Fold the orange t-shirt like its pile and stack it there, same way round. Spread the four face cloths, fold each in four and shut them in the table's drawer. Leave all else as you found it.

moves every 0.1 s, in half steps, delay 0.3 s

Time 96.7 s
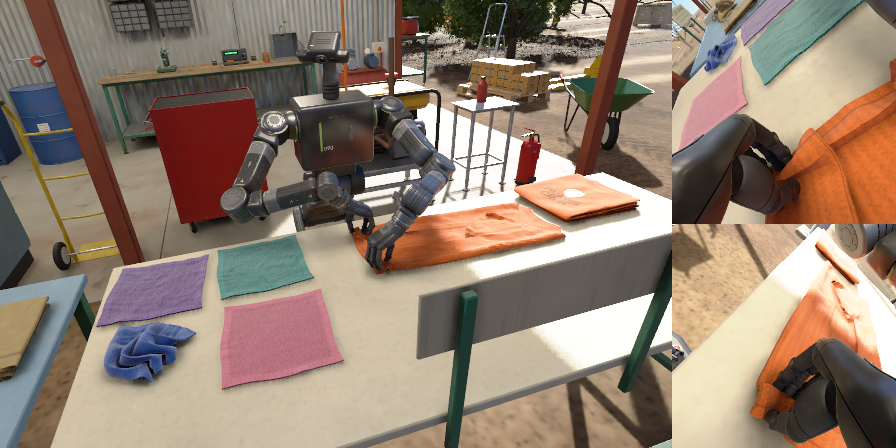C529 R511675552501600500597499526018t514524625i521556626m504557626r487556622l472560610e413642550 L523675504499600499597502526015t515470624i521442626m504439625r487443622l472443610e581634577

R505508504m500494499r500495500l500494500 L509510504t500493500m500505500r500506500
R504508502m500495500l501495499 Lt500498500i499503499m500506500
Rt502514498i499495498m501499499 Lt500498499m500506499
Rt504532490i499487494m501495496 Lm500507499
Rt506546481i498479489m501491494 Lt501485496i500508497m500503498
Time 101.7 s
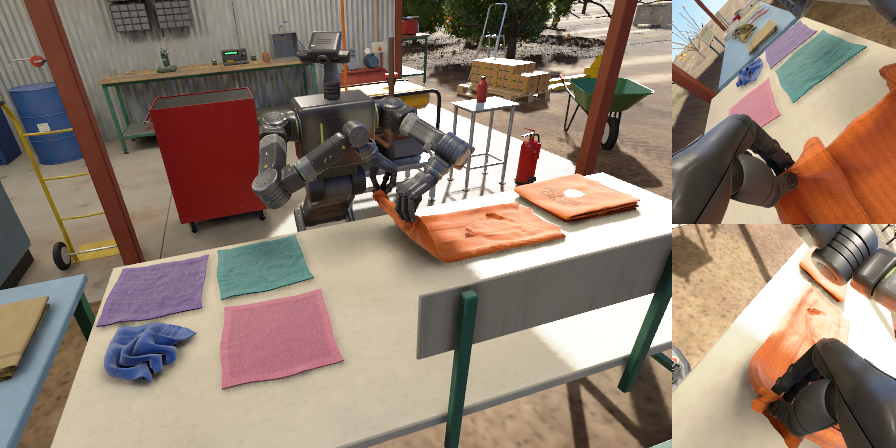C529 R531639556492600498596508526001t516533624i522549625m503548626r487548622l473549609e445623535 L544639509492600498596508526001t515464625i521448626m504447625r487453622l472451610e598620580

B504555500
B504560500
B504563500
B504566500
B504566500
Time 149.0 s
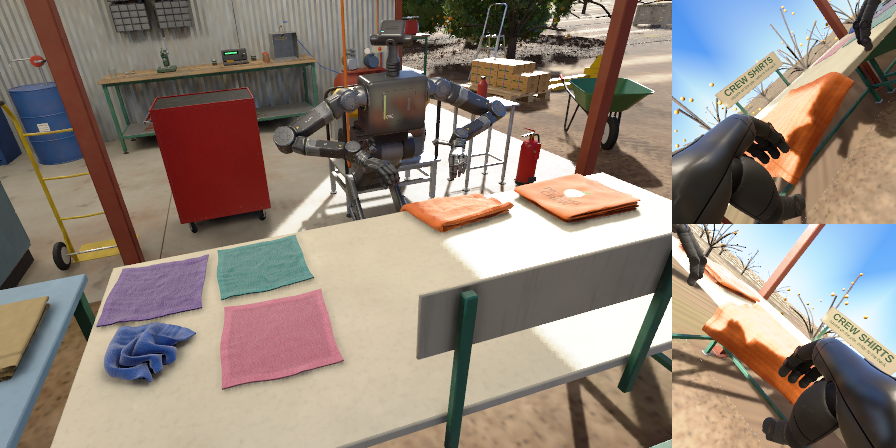C529 R549671639537584460559445441051t515514624i521580625m504580625r487581622l472582610e439632686 L618674657487584447522555581052t514487624i521420626m504420625r488419622l472418609e690634753

R514510485483528491500 L495504480481470499500
R514508485483528491500 L495504480482472501500
R515510487485530490500 L493504481482472501500
R515512487485530490500 L493504481480470502500
R515510487485530490500 L493504481479470500500e426554499
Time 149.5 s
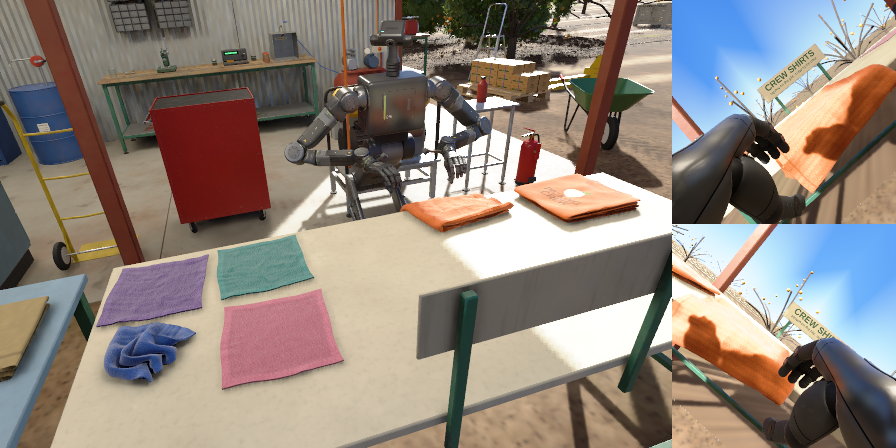C529 R552673635532573440538432437051t515514624i521580625m504580625r487581622l472582610e449651696 L617675652502573432502568574052t514487624i521420626m504420625r488419622l472418609e677653757

R514510485483528491500 L493504481482472501500
R510506490490518494500 L495502487488482500500
L498502492
hold
hold
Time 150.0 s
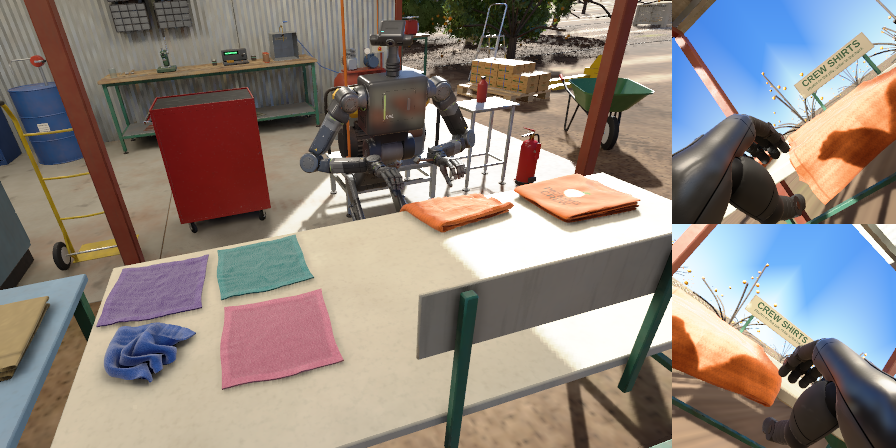C529 R555676631521562424517422440051t515514624i521580625m504580625r487581622l472582610e465666707 L616675647519562424485578560052t514487624i521420626m504420625r488419622l472418609e659667757

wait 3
R502500496 L502500496
hold
hold
L501500497
R499498498
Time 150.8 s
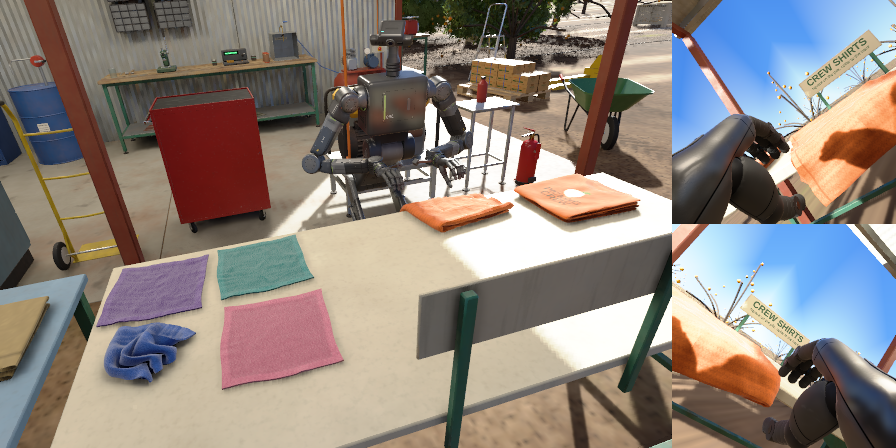C529 R556676631520562424516421440051t515514624i521580625m504580625r487581622l472582610e467668708 L617676647520561424484579559052t514487624i521420626m504420625r488419622l472418609e656668757

hold
R502488487503500501500t500507500i500495500m500495500r500494500l500496500 L503488489505500501500t501493500i500506500m500506500r500506500l500505500
R507468473511500503500t500512500i500489500m500489500r500489500l500490500 L507466473511500503500t501487500i500511500m500511500r500512500l500510500
R511448459516500504500t500513500i500488500m500489500r500488500l500490500e518504448 L511448459516500504500t500487500i500512500m500512500r500512500l500511500
R512442456521500504500t500507500e524504433 L511442455519500505500t500499500i500502500m500502500r500506499l501506500
R511442455521500504500t501509498i500496499m500498499r500496500l501495500e529502426 L511442455522500506500t501489497i500507498m500503499r500506499l501506500
R512444456519500505500t500499500i500499500m500499500l501498500e535502424 L510442457522500506500t500499500i500503500m500503500r500503500l500502500
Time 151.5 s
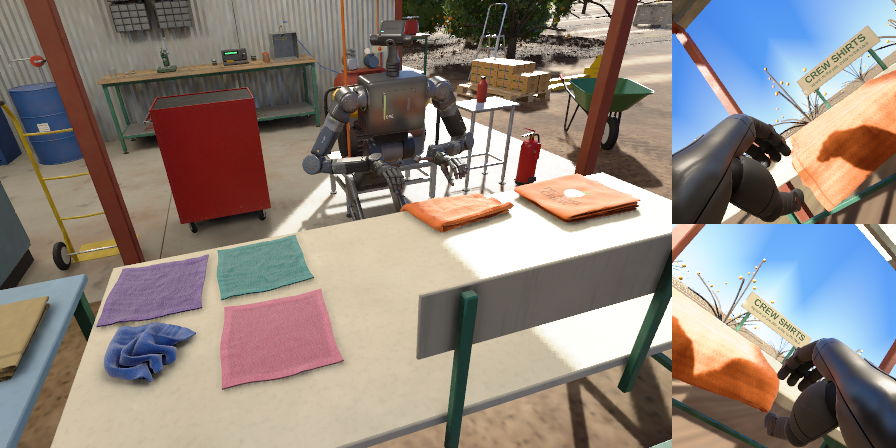C529 R557671626519566428517425436032t515524624i521571625m504571625r487571622l472574610e469669703 L618671642519566428483575564032t515476625i521430626m504429625r488429622l472426609e657669752

R514454448520500507500t500501501i500497501m500496501r500497500l500496500e541496419 L513454451522500506500t500497500i500505500m500505500r500503500l500504500
R519472429525500507500t500506499i500496500m500498500e548490410 L517474437524500505500t499500501m500504500l500502500
R523490415527500507500t502526491i499486496m500493498e549484409 L520492426526500506500t501485496i500508498m500504499
R525496407529500506500t500502500i500498500m500499500e552478410 L520496422527500507500t500499500i500501500m500501500
R524498405529500506500t499493502i500503501e552472414 L520496422528500509500t501492498i500504499m500502499
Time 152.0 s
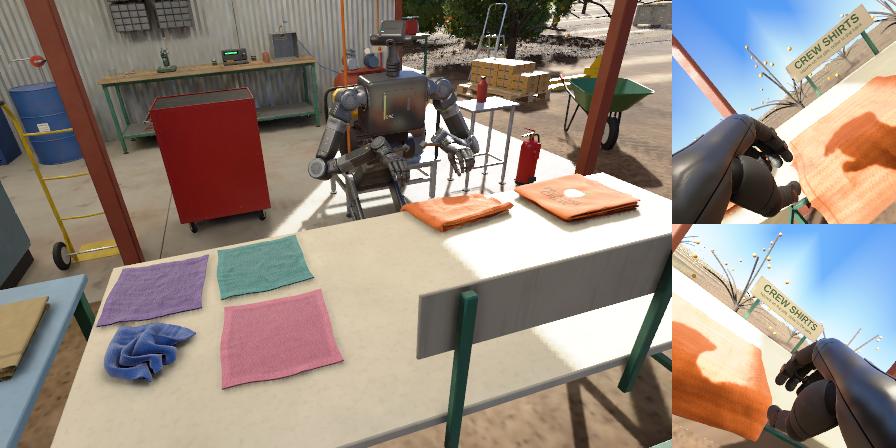C529 R559660616516578439520437425024t515527624i521566626m504567625r487566622l472569610e476669688 L620660632516578440480563575023t515473624i521435625m504433625r488434622l472432610e657670735

R523496408527500507500e551468420 L519496425527500507500t499507502i500496501m500499501
R522496411527500507500e553464423 L519496425527500507500
R522496411526500506500 L519496425527500507500
R522496411526500506500 L521494424526500508500
R522494411526500506500 L521494424525500507500
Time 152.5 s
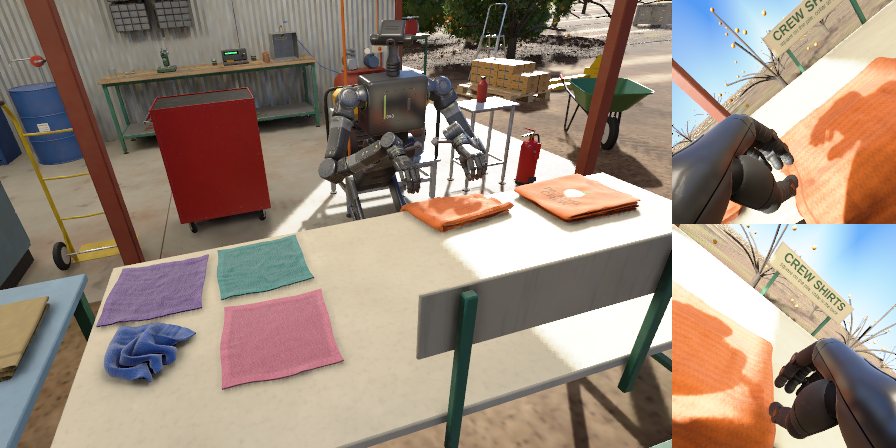C529 R566660592510592462524461411019t515530624i521564625m504565625r487565622l472567610e492661662 L626660612511592462476539589018t515469624i521437625m504435625r488434621l473433610e656663708

R520494431521500504500 L515496443519500505500
R510496464511500503500 L507496473511500503500
hold
R498496504 L500496504
hold
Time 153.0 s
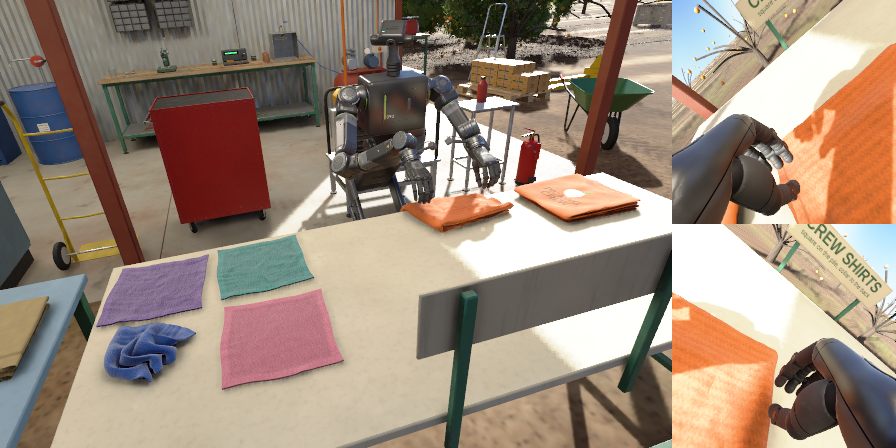C529 R571659574506598480525479405020t514530624i521564625m504565625r487565622l472567610e503652650 L630660597505598480475521594021t515471624i521435625m504435626r488434621l473433610e653655693

hold
L500500500
R499498503
L498498504
hold
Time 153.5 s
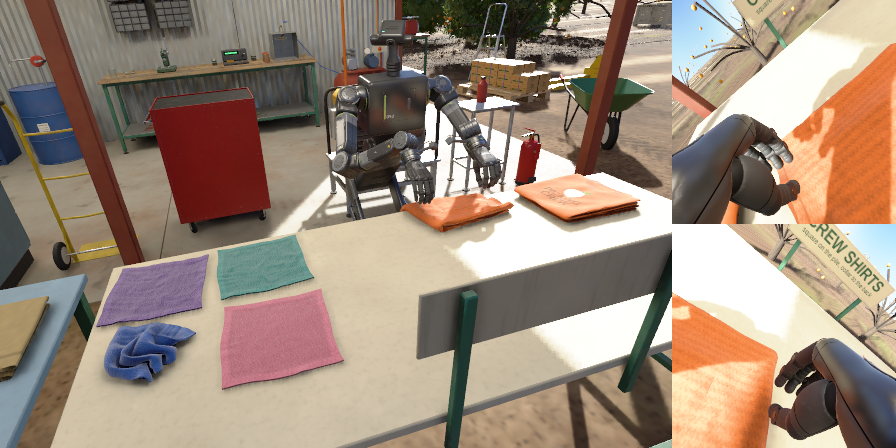C529 R571659574505598480525480405020t514530624i521564625m504565625r487565622l472567610e504651649 L630659597505598480475520595021t515471624i521435625m504435626r488434621l473433610e653655692

hold
R499498503
hold
R502500499500498500500 L501500497500502500500
R515508478505492501500 L509508476505508501500
R530518452509486504500 L517518453510514501500
R542524437512482505500 L522524439514520501500
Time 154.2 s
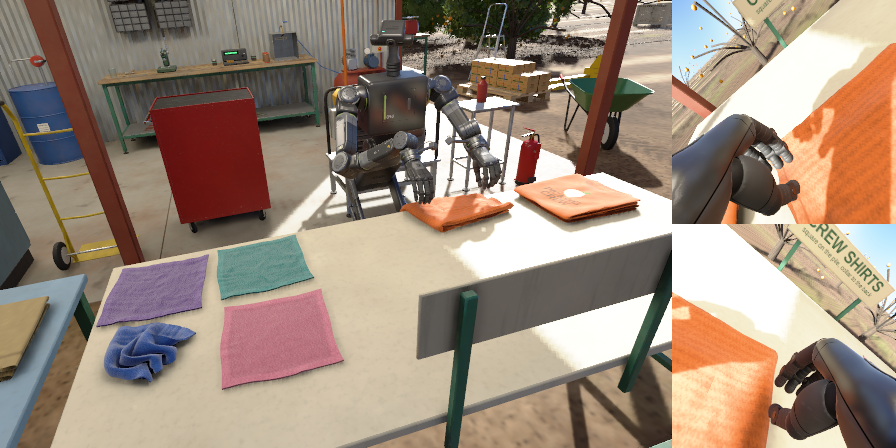C529 R571659574505598480525480405020t514530624i521564625m504565625r487565622l472567610e504651649 L630660597505598480475521595021t515471624i521435625m504435626r488434621l473433610e653655692

R544528436515480505500 L521528437515520503500
R544526436515478505500 L521526437514520504500
R540524442512480505500 L520524442513518502500
R527522463505488501500 L514522464507512500500
R511522487 L504520486
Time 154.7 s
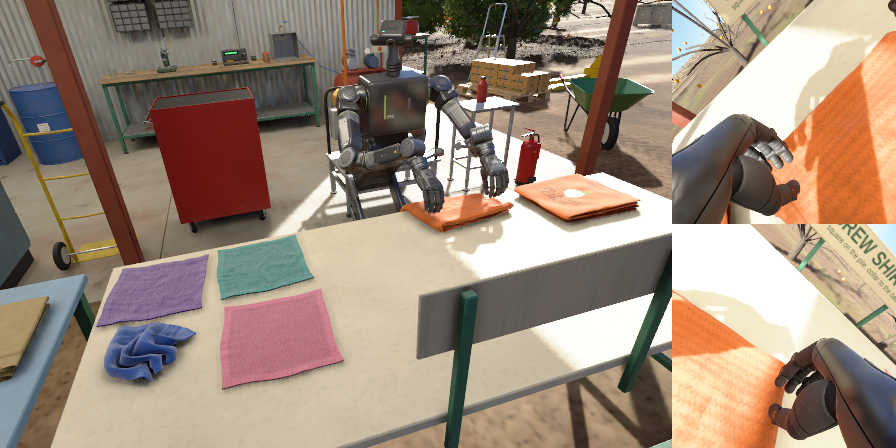C529 R579665562503600491538490408020t514529624i521564625m504565625r487565622l472567610e516641641 L634666585502600490488510599021t515471624i521435625m504435626r488434621l473433610e652647683

R500522500500498500500 L498522501
R498520504 L498520504
R499522503500500500500 L499522503
R499522503 L499522503
R499514503
